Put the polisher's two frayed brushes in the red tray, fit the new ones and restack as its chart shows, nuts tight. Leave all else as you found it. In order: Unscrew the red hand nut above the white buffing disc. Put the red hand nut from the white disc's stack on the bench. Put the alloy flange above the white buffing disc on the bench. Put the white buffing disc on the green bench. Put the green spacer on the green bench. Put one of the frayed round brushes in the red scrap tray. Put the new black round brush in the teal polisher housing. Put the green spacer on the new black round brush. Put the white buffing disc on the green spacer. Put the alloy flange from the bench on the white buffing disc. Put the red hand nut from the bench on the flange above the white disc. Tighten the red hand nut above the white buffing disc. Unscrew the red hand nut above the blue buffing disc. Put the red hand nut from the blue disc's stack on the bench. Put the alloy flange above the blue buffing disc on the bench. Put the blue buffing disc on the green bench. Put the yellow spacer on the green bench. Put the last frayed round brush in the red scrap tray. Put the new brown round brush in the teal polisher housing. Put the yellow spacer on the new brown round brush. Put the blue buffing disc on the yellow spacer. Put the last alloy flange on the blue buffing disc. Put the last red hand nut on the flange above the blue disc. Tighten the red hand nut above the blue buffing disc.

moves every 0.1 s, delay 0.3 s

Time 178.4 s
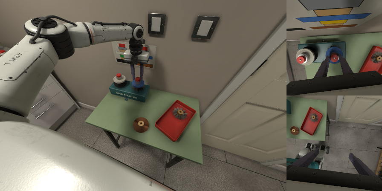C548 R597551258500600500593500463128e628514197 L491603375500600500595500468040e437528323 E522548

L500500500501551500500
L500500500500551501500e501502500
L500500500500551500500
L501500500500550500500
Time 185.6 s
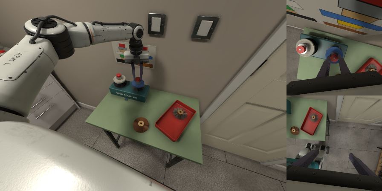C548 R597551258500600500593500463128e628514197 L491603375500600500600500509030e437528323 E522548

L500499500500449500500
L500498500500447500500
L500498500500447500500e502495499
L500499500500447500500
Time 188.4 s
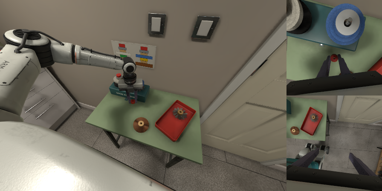C548 R597551258500600500593500463128e628514197 L483633349500600500600500497030e420535321 E522548

L500503501
hold
L500501500500500500500
hold
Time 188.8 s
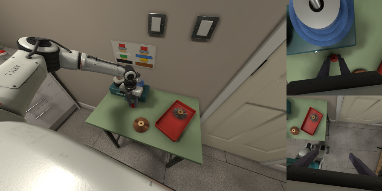C548 R597551259500600500593500463128e628514197 L483641348500600500595500469030e422539322 E522548

L500501500500500500531
hold
hold
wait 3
L500498500
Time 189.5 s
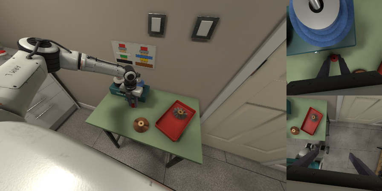C548 R597551258500600500593500463128e628514197 L483641349500600500595500469030e422539322 E522548

L500491500
L500482500
L500470500
L500459500
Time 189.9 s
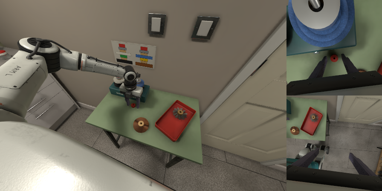C548 R597551258500600500593500463128e628514197 L483641349500600500595500469061e422539322 E522548

L500453500e492478495
L500452501e494478495
L502450506e498480496
L504449512e505480498
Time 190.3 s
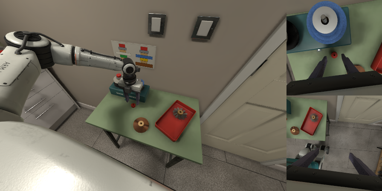C548 R597551258500600500593500463128e628514197 L483629349500600500595500469061e419534320 E522548

L508454523
L512462535
L515479544
L515495546
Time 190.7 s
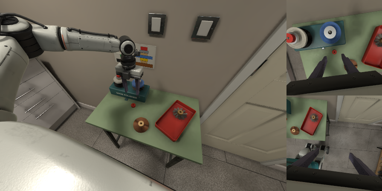C548 R597551258500600500593500463128e628514197 L484607351500600500595500469061e418525318 E522548

L512512536
L507523523e522512505
L503526511e511510503
L500521503
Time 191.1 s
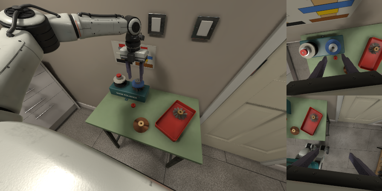C548 R597551258500600500593500463128e628514197 L490596369500600499595500469061e431524322 E522548

L500513500
L500506500
hold
hold
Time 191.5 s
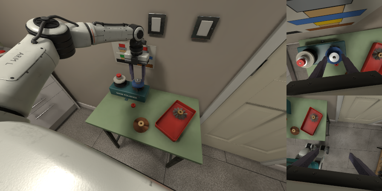C548 R597551258500600500593500463128e628514197 L491605375500600499595500469061e438528323 E522548

hold
L500500500500500500460
L500500500500500500460
L500500500500500500460
hold
L500500500500500500460
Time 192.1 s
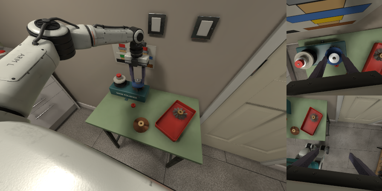C548 R597551258500600500593500463128e628514197 L491607375500600500595500469061e437529324 E522548

L500500500500500500490
L500496500500500500490
L500488500500500500490
L501480498
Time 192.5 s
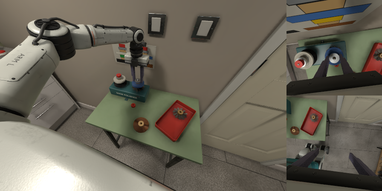C548 R597551258500600500593500463128e628514197 L491607375500600500595500469042e437529324 E522548

L502475494
L507479482
L513489466
L517504456e491491497
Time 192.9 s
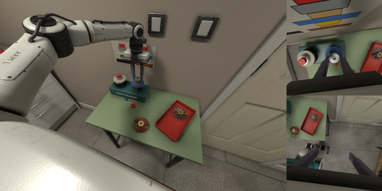C548 R597551258500600500593500463128e628514197 L492601374500600500595500469042e437527323 E522548

L517517454e494495498
L515530458
L513540466
L511547473
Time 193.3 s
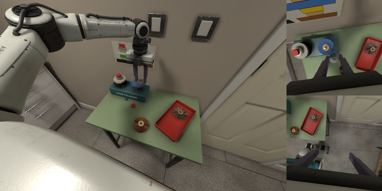C548 R597551259500600500593500463128e628514197 L498599359500600501595501469042e433522322 E522548

L509550480
L506552486e510521504
L503552491e510520503
L502543495
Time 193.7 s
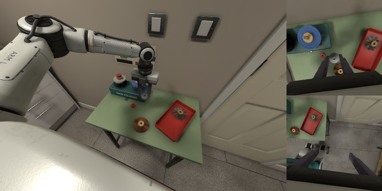C548 R597551258500600500593500463128e628514197 L503617345500600500595500469042e434527323 E522548

L501530498
L500518500
L499510500
L500505501
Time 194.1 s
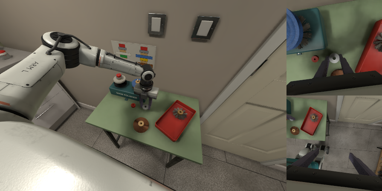C548 R597551258500600500593500463128e628514197 L504637342500600500595500469042e439536324 E522548

hold
L500501500
hold
hold
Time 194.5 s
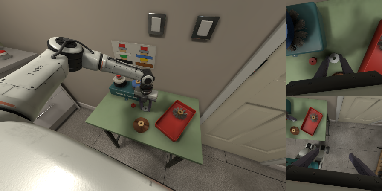C548 R597551258500600500593500463128e628514197 L504641342500600500595500469042e440540325 E522548

L500501499500500500519
hold
hold
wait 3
L500496501
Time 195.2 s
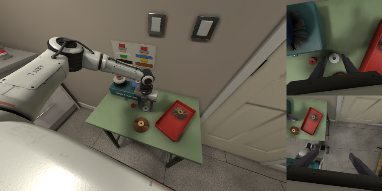C548 R597551258500600500593500463128e628514197 L504641342500600500595500469061e440540325 E522548

L500488501
L500476500
L500465500
L500458500e491476497
L500455500e494476497
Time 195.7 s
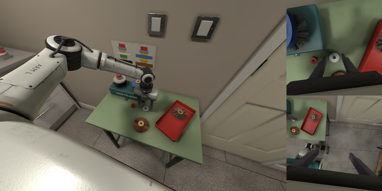C548 R597551258500600500593500463128e628514197 L504638342500600500595500469061e439539324 E522548

L498453504e493477496
L495452511e492478495
L492454521
L488460532
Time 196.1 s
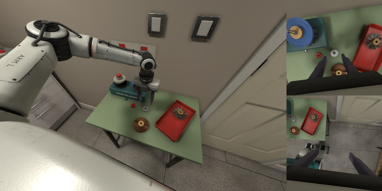C548 R597551259500600500593500463128e628514197 L504619342500600500595500469061e436530323 E522548

L484470540
L482480546
L483491547
L484502544
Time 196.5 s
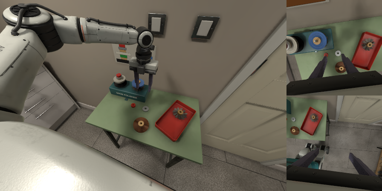C548 R597551258500600500593500463128e628514197 L500600353500600500595500469061e432522322 E522548

L487514534
L493523519e507509502
L497526507
L499523501
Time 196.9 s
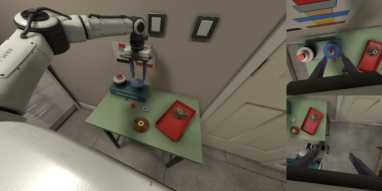C548 R597551258500600500593500463128e628514197 L493597370500600499595499469061e435525322 E522548

L500517500
L500509500
L500503500
hold
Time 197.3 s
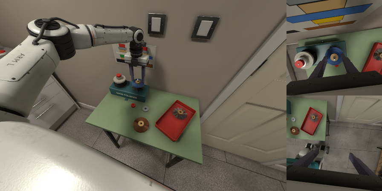C548 R597551258500600500593500463128e628514197 L491608375500600500595500469061e438529324 E522548

hold
L500500500500500500460
L500500500500500500460
L500500500500500500460
L500500500500500500460
L500500500500500500463
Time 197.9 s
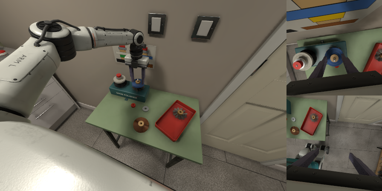C548 R597551258500600500593500463128e628514197 L491609375500600500595500469061e437530324 E522548

hold
L500496500
L500488500
L500478500
L500470500
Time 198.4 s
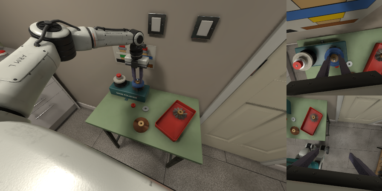C548 R597551258500600500593500463128e628514197 L491609375500600500595500469032e437530324 E522548

L505468497
L514473492
L526485486e515489498
L538499479e522494499
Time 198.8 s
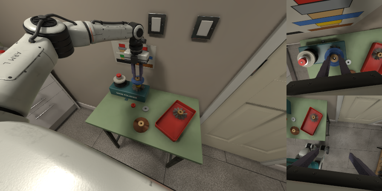C548 R597551258500600500593500463128e628514197 L491601375500600500595500469032e437527323 E522548

L544512476e524501499
L543523476e527509501
L538531479e525514501
L533538482e524516500
